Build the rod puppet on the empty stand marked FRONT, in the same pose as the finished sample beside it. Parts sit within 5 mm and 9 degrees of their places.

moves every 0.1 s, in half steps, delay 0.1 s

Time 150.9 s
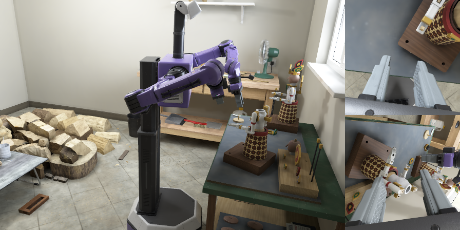C519 R556579541529563572486429569050e469582525 L601613616530595492464504407036e592544703

hold
hold
hold
E486500
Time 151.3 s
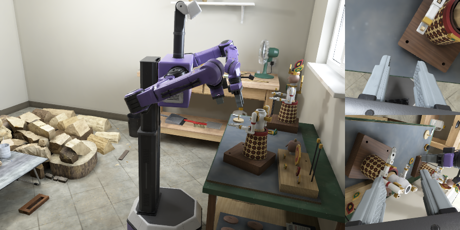C519 R556579541529563572486429569050e469582525 L601613616530595492464504407036e592544703

E459500
E429500
E412500
E416500
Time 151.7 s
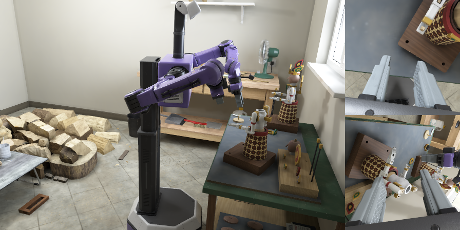C519 R556579541529563572486429569050e469582525 L601613616530595492464504407036e592544703

E442500
hold
hold
hold
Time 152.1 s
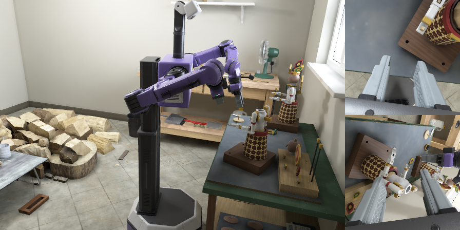C519 R556579541529563572486429569050e469582525 L601613616530595492464504407036e592544703

hold
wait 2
L507506527498494501504
L518514557497486503500
L530524597492470507500e501512593
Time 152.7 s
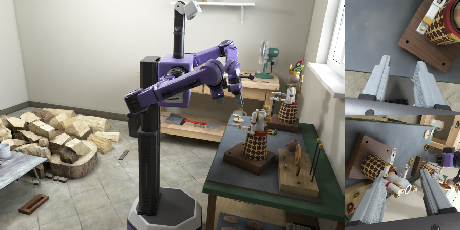C519 R556579541529563572486429569050e469582525 L602613617530595492465504406040e592544703

L538530625489456512500e495518616
L542536642486438515500e485522631
L541538647483426519500e472522631
L540538643484416521500e464522621
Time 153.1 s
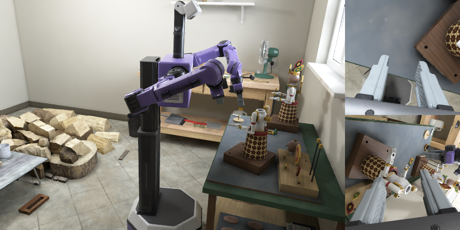C519 R556579541529563572486429569050e469582525 L607617633527596493483498402040e591546722

L538536637487412522500e458520610
L537534629488408521500e458518591
L535532621490408520500e458518579
L533530616492406520500e458516568
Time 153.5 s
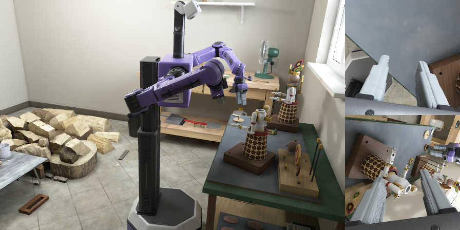C519 R556579541529563572486429569050e469582525 L614624660517598495539489409040e584550742

L532528614494408519500e461514556
L531528610496408518500e464510547
L530528608498408518500e466512542
L529528606502408518500e473514533
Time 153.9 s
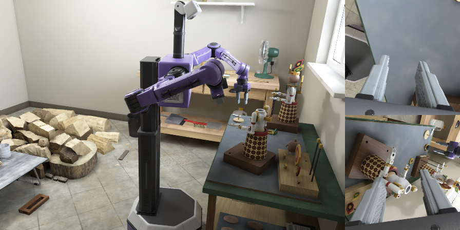C519 R556579541529563572486429569050e469582525 L620629680508600497583492444040e577553753

L529528606504408518500
L530528608506408517500
L530530608507408514500
L531530610509408514500
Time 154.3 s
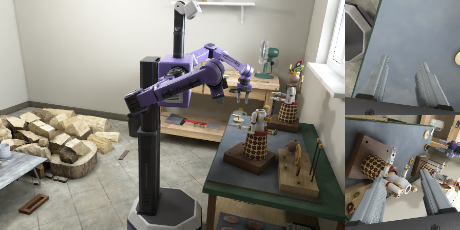C519 R556579541529563572486429569050e469582525 L625633696499600500599501490040e573555759

L529532613512408515500e494510508
L531534618514408514500e499512504
L533538624515408514500e508512497
L536544632519410512500e511516494
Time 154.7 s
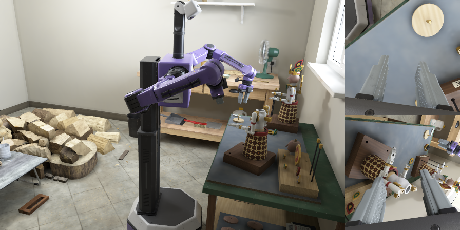C519 R556579541529563572486429569050e469581525 L631640718488599502586509551040e571557761

L536548638521414512500
L536556642520422510500
L532564639518432509500
L523572617515448505500
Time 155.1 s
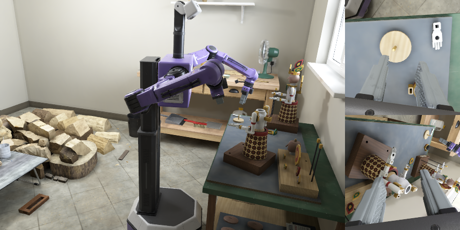C519 R556579541529563572486429569050e469582525 L637648742479598505547506588040e574560759

L511576590511464502500
L499570551
L493558524504492501500
L494536506
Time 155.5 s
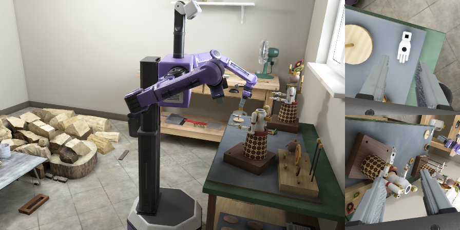C519 R556579541529563572486429569050e469582525 L639660759474597505522501597040e579567755

hold
hold
L499502498499502498500
hold
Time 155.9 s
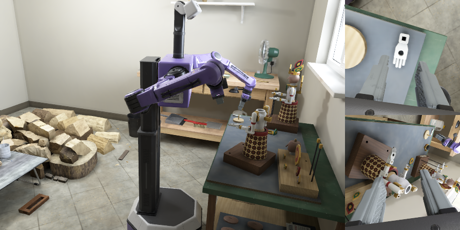C519 R556579541529563572486429569050e469582525 L639665760474596506521500598040e580569754

hold
hold
L492524501500502500500
L485550501e501526502
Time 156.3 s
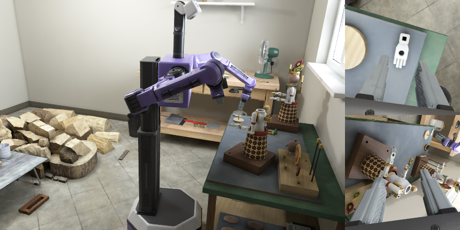C519 R556579541529563572486429569050e469582525 L638665760475597506522500598040e580569754

L480566503
L482564504500502500500
L486550503
L490536501
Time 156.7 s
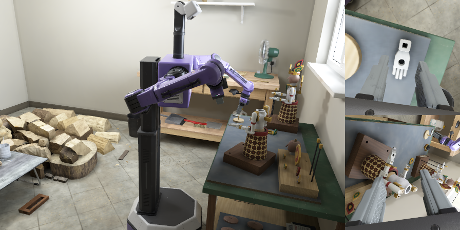C519 R556579541529563572486429569050e469582525 L636674760475597506523500597040e580574754

L494520500
hold
hold
hold
